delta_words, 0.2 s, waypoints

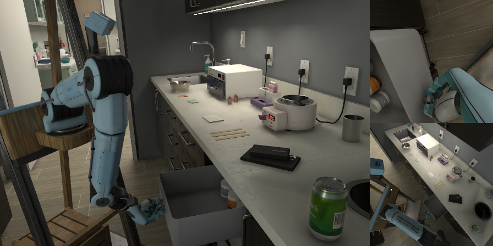R -122 604 881, 68 15 72, 6 97 -25, 15, tips 16 31 125, 21 61 127, 4 62 125, -12 47 117, -26 53 108. Camera 1306, -2 32 95, 100 5 0

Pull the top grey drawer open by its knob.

R left 1 down 1 open 81t499458498i503545498m502542501r502493451l506485454
